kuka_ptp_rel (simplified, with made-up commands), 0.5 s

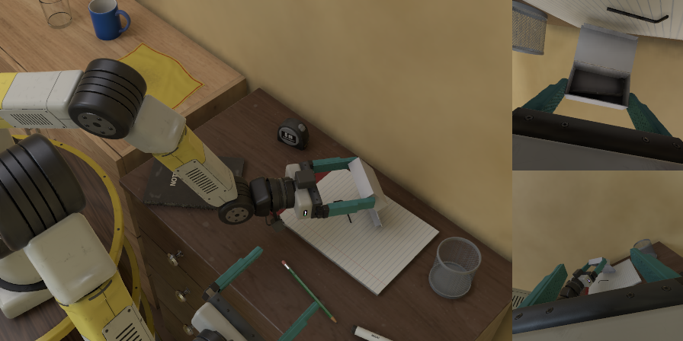R joints 87 25 3 122 79 88 42, 378 -515 271, 96 26 -7, 22 -92 -32, 110. L joints -59 72 -20 93 31 -59 0, 698 -343 123, 92 -38 -6, 38 92 0, 99. Camera 59 -948 1165, 35 55 -76, 83 -56 -2

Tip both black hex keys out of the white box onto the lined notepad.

R: PTP_REL {A1 0.01, A2 -0.05, A3 0.00, A4 0.06, A5 0.00, A6 0.01, A7 -0.03}
L: PTP_REL {A1 -0.59, A2 8.12, A3 0.71, A4 -14.75, A5 6.12, A6 -0.77, A7 -5.76}
L: GRIP(93.5)
